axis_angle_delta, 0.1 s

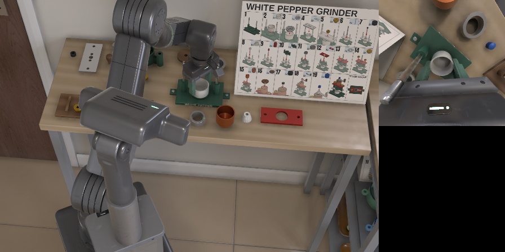R 395 -421 42, 0 0 -100, -28 96 0, 55. Base. Camera -630 86 1372, 54 -25 -80, -41 -91 1

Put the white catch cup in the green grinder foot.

position: 0.0 0.0 -0.1; rotation: -0.76 0.65 0.01 0.5; gripper: 7.0
base: 0.0 0.0 0.0
